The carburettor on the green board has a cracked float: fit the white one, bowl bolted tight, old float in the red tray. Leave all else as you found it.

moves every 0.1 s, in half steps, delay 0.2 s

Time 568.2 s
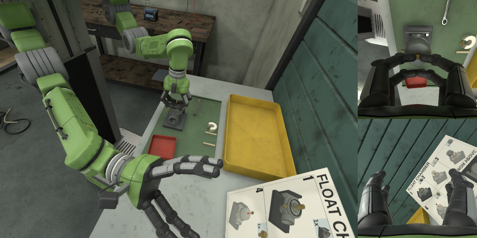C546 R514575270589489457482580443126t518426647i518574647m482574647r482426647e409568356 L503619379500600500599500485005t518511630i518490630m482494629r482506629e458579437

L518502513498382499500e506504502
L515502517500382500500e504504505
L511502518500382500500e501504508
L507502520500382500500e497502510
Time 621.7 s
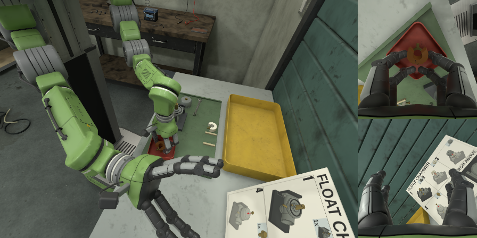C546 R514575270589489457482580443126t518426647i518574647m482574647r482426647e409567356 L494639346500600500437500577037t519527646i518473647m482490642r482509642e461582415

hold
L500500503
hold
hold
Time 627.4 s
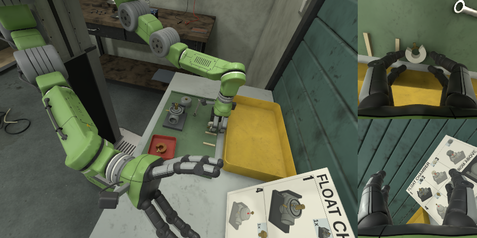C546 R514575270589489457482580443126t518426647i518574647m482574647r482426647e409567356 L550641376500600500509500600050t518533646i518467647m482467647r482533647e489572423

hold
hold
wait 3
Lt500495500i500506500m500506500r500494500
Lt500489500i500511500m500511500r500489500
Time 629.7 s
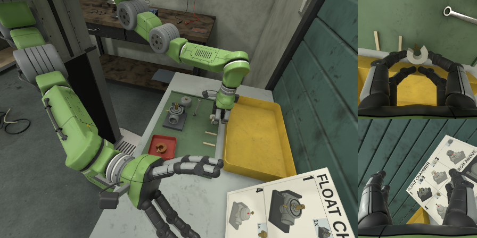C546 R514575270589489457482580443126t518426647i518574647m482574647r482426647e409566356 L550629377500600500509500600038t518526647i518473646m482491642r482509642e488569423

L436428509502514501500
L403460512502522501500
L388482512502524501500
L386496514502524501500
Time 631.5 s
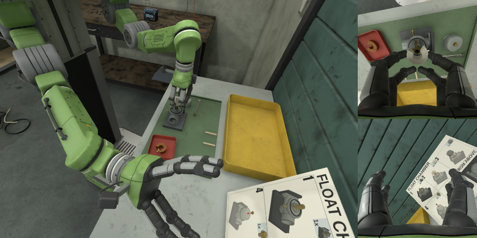C546 R514575270589489457482580443126t518426647i518574647m482574647r482426647e409566356 L508614382500600500541500591038t518526647i518473646m482491642r482509642e459572437

hold
L499510502
L499520502
L498524503
L499522502
L499516502
L499510502
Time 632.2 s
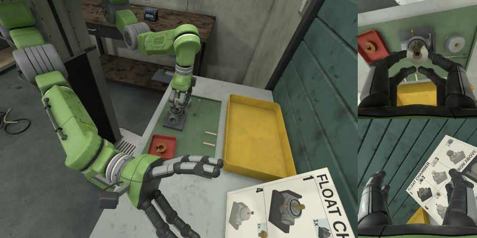C546 R514575270589489457482580443126t518426647i518574647m482574647r482426647e409566356 L508617382500600500541500591038t518526647i518473646m482491642r482509642e459574437

L500506503
L500506503
L499506502
L498506503
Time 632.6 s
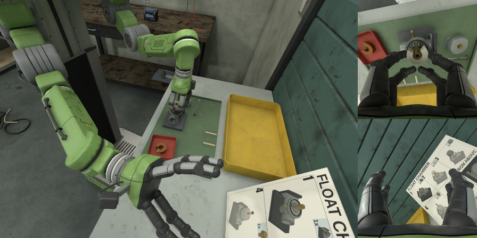C546 R514575270589489457482580443126t518426647i518574647m482574647r482426647e409566356 L508620382500600500541500591038t518526647i518473646m482491642r482509642e459576438

L498506503
L499506502
L499504502
hold
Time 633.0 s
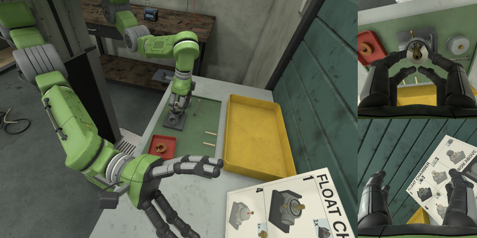C546 R514575270589489457482580443126t518426647i518574647m482574647r482426647e409566356 L508621382500600500541500591038t518526647i518473646m482491642r482509642e458577438

hold
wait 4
Lt500493498i500509498
Lt500501500i500501500
Li500499500m500499500r500501500
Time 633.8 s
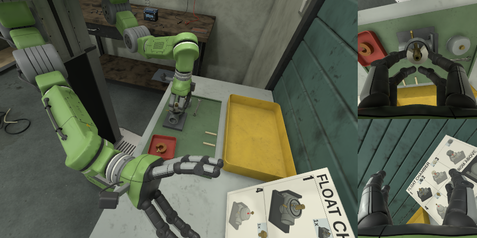C546 R514575270589489457482580443126t518426647i518574647m482574647r482426647e409566356 L508622382500600500541500591038t518526647i518473646m482491642r482509642e458577438

Lt500501500i500499500m500498500r500502500
Lt500502500i500498500m500497500r500503500
Lt500503500i500498500m500496501r500504501
Lt500507500i500493500m500484503r500515503
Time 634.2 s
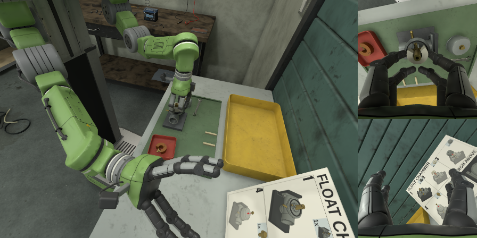C546 R514575270589489457482580443126t518426647i518574647m482574647r482426647e409566356 L508622382500600500541500591042t518528647i518471647m482490642r482510642e458577438

Lt500504500i500495500m500482504r500518504
Lt500501500i500498500m500485503r500516503
Li500501500m500491502r500510502
Lm500495501
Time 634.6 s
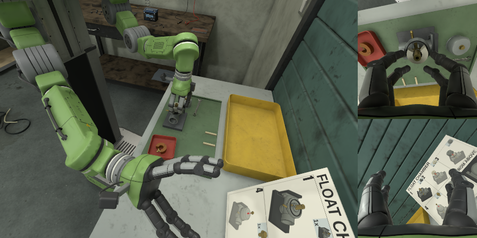C546 R514575270589489457482580443126t518426647i518574647m482574647r482426647e409566356 L508622382500600500541500591053t518534647i518466647m482474645r482525645e458577438

hold
Lr500502500
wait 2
L499494502t500505500i500495500m500494500r500505500
L499488502t500507500i500493500m500492500r500507500e502488497
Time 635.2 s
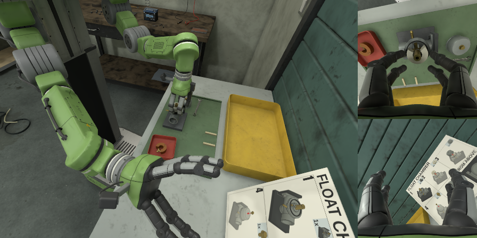C546 R514575270589489457482580443126t518426647i518574647m482574647r482426647e409566356 L508622382500600500541500591051t518533647i518467647m482468646r482533647e458577438

L499476502i500494500
L500466503
L502454511500506500500
L505446524500518500500
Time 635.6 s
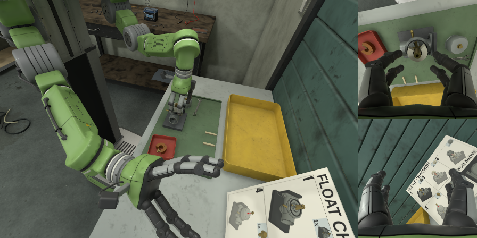C546 R514575270589489457482580443126t518426647i518574647m482574647r482426647e409565356 L508619382500600500541500591063t518539647i518461647m482461646r482539647e459575438

L512460554500542500500
L520482583502564501500
L525498602502580501500e485496543
L527504606502584501500e483506542
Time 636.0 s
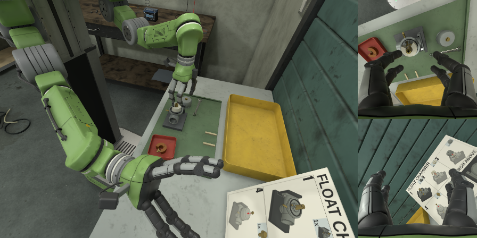C546 R514576270589489457483580443126t518426647i518574647m482574647r482426647e409566356 L510610389501600500558500581064t518540647i518460647m482460646r482540647e458570440

L523520595502576501500e483514535
L519538575502560501500
L510558546503536500500
L504564518501514498500
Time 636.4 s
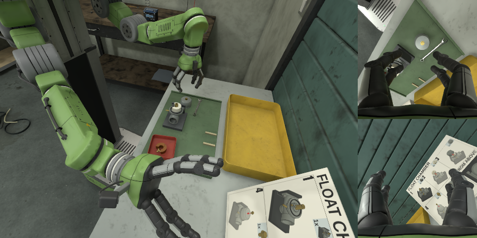C546 R514575271589489457483580443126t518426647i518574647m482574647r482426647e409566356 L516613409500600499592501538064t518540647i518460647m482460646r482540647e454570449

L500558503e492524504
L500542500
L497520500
L496506502
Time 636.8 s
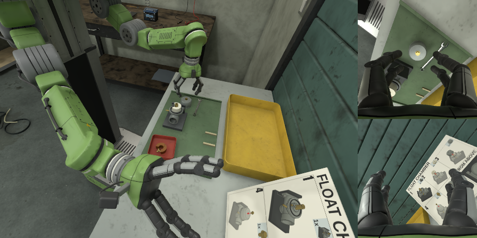C546 R514575271589489457482580443126t518426647i518574647m482574647r482426647e409566356 L517625412499600500596501528064t518540647i518460647m482460646r482540647e452576452

hold
hold
hold
hold
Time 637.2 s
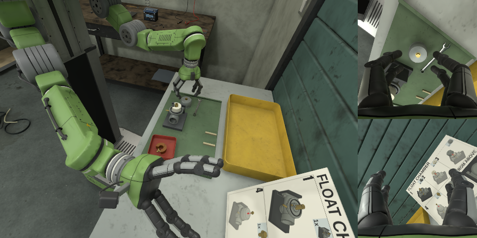C546 R514575271589489457482580443126t518426647i518574647m482574647r482426647e409566356 L516627412500600500596500529064t518540647i518460647m482460646r482540647e452577452

hold
L500518503
L501536506
L499548504
L500546503
L499536502
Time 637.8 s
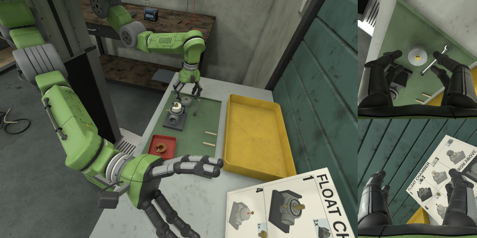C546 R514575271589489457482580443126t518426647i518574647m482574647r482426647e409566356 L517632413500600500596500529064t518540647i518460647m482460646r482540647e452578452

L499524502
L499514502
L499510502
hold
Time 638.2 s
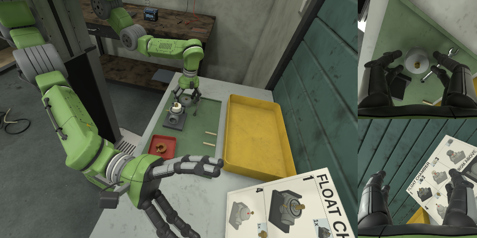C546 R514575271589489457482580443126t518426647i518574647m482574647r482426647e409566356 L517639413500600500596500529064t518540647i518460647m482460646r482540647e451582452

hold
L497500500
hold
Lt500497500i500503500m500503500r500497500
Lt500491500i500508500m500508500r500492500
Lt500488500i500512500m500512500r500488500
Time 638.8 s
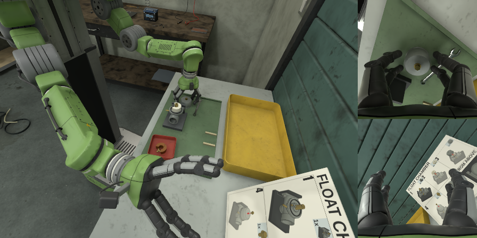C546 R514575271589489457482580443126t518426647i518574647m482574647r482426647e409566356 L517640413500600500596500529064t518540647i518460647m482460646r482540647e451582452

Lt500487500i500512500m500512500r500488500
Lt500494500i500506500m500510500r500494500
Lt500496499i500504499m500504499r500496499
Lt500490496i500514496m500513496r500487496
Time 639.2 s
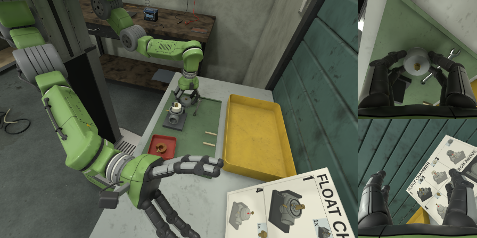C546 R514575271589489457482580443126t518426647i518574647m482574647r482426647e409566356 L517640413500600500596500529043t518529648i518470647m482469647r482530647e451582452

Lt500484494i500522493m500522493r500478493
Lt500482494i500524492m500525492r500476492
Lt500483495r500477493
Lt500484495
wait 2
L499492502
L499482502
L499464502
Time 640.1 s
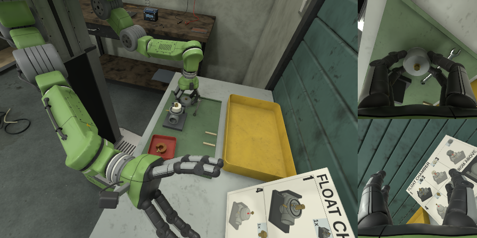C546 R514575271589489457482580443126t518426647i518574647m482574647r482426647e409566356 L517640413500600500596500529040t519527646i518471646m482470646r482528646e451582452

L499446502
L499422502
L497404500500498500500
L494394491500488500500
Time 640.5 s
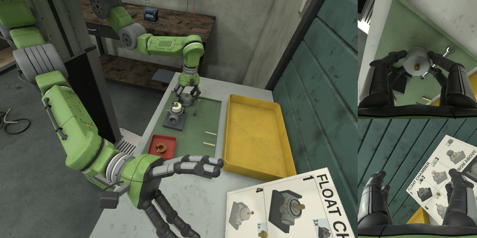C546 R514575271589489457482580443126t518426647i518574647m482574647r482426647e409566356 L517633413500600500596500529040t519527646i518471646m482471646r482528646e451580452

L488398476502474501500
L475430443502442501500
L464466412499412502500
L458490403499404502500
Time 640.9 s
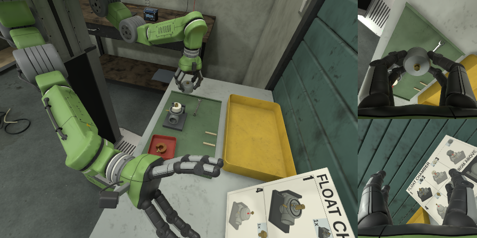C546 R514575271589489457482580443126t518426647i518574647m482574647r482426647e409566356 L516613411501600500593499537040t519527646i518471646m482471646r482528646e453571451

L461496413499410502500e515500461
Re501500498 L467498427500424500500e506488469
L472500444500440500500e505492474
L482508464497460500500e503504482
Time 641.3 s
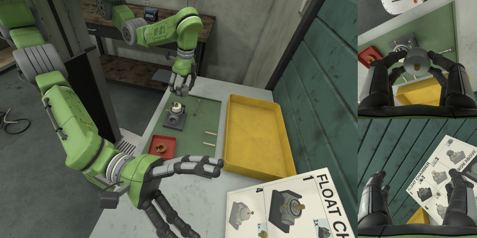C546 R514576270589489457482580443126t518426647i518574647m482574647r482426647e409566356 L508609393500600500554500584040t519527646i518471646m482471646r482528646e456572443

L489516482497476500500e500508493
L495512494
hold
hold
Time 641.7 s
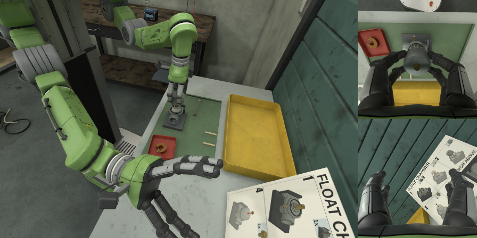C546 R514575270589489457482580443126t518426647i518574647m482574647r482426647e409566356 L504611384500600501524499597040t519527646i518471646m482471646r482528646e457571440

hold
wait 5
L499512502
L498524503
L496528502
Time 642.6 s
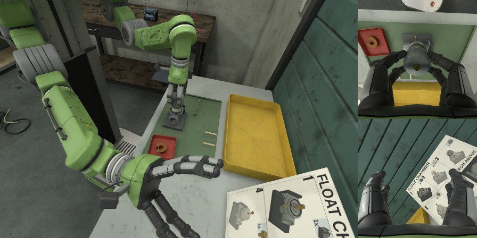C546 R514575270589489457482580443126t518426647i518574647m482574647r482426647e409566356 L504611383500600500524500597040t519527646i518471646m482471646r482528646e456571440

L499526502
L499524502
L499518502
L499510502
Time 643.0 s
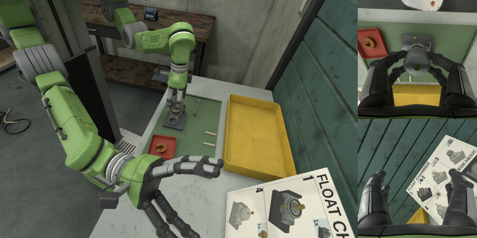C546 R514575270589489457482580443126t518426647i518574647m482574647r482426647e409566356 L504617383500600500524500597040t519527646i518471646m482471646r482528646e456575440

L499506502
L498504503i501524492m501524492r501478493
L498504503i501524492m501524492r501478493
L499504502i501524492m501524492r501478493
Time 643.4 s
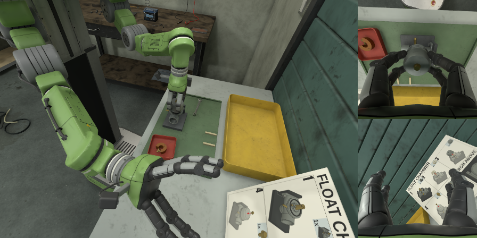C546 R514575270589489457482580443126t518426647i518574647m482574647r482426647e409566356 L504620383500600500524500597040t519527646i518471646m482471646r482528646e456577440

L499504502i501523492m501524492r501478493
L499504502i501523492m501524492r501478493
L499504502i501523492m501524492r501477493
L500504503i501523493m501524493r501477493
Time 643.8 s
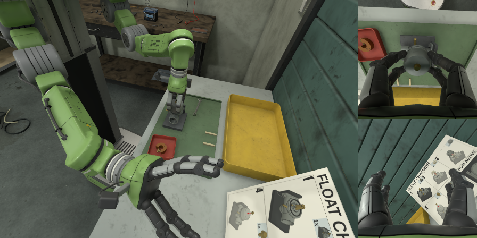C546 R514575270589489457482580443126t518426647i518574647m482574647r482426647e409566356 L504621383500600500524500597040t519527646i518471646m482471646r482528646e456577440

Li501523493m501524492r501477493
L499502502i502523493m502524492r502477493
Li502523492m502524492r502478493
Li502523492m502524492r502477493
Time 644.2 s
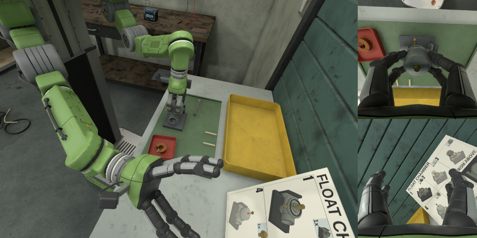C546 R514575270589489457482580443126t518426647i518574647m482574647r482426647e409566356 L504622384500600500524500597040t519527646i518471646m482471646r482528646e456578440

Li502523493m502524493r502477493
Li502523493m502524492r502477493
Li502523493m502524492r502477493
Li502523493m502524492r502477493
Li502523493m502524492r502477493
Li502523493m502524492r502477493
Li502523493m502524492r502477493
Li502523493m502524492r502477493
Li502522493m502522493r502478493
Lt499493500i502514498m502515498r502486498
Lt499512504i501493504m501493504r501508504
Lt500533504i500468504m500469504r500532504
Lt500541500i500459500m500459500r500541500
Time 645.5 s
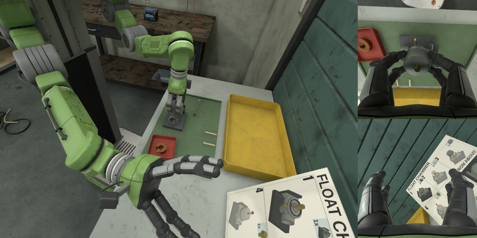C546 R514575270589489457482580443126t518426647i518574647m482574647r482426647e409566356 L504622383500600500524500597042t518529647i518471647m482470647r482529647e456578440

Lt500529497m500469497r500531497
Lt500515496i500482496m500482496r500518496
Lt500507497
Lt500505498
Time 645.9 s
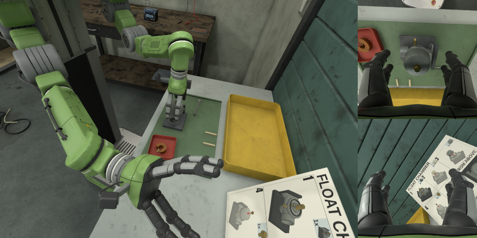C546 R514575270589489457482580443126t518426647i518574647m482574647r482426647e409566356 L504622383500600500524500597122t518570649i518432649m482432648r482568649e456578440

Lt500500499i500499499r500501499
L498486503500498500500t500488500i500505499m500505499r500494499
L500468503500496500500t500486500i500511499m500511499r500489499
L502462507500472500500t500489500i500511500m500511500r500489500
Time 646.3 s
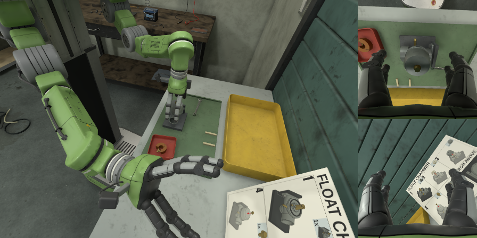C546 R514575270589489457482580443126t518426647i518574647m482574647r482426647e409566356 L504622383500600500524500597126t518573646i518427647m482427647r482573647e456578440

L504470511500438500500t500493500i500511500m500511500r500489500e504488498
L505482514500408500500t500495500i500512500m500512500r500488500e503494502
Re501502498 L505488516500392500500t500495500i500511500m500511500r500489500e500492507
Re500506500 L501492516500384500500t500495500i500511500m500511500r500489500e496492509
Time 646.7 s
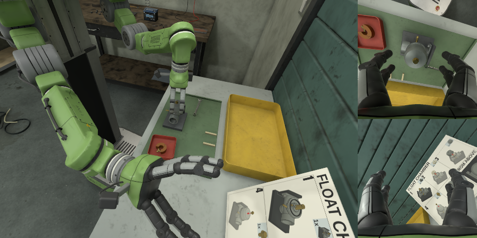C546 R514575270589489457482580443126t518426647i518574647m482574647r482426647e409566356 L505615385500600500494500600100t518558647i518442647m482442647r482558647e456575440

L496492515500382500500t500494500i500512496m500511496r500488496
L494494511500384500500t500493500i500512492m500511492r500488492
L494494508500388500500t500492500i500512486m500512487r500488486
L494494505500398500500t500491496i500511488m500512488r500489488
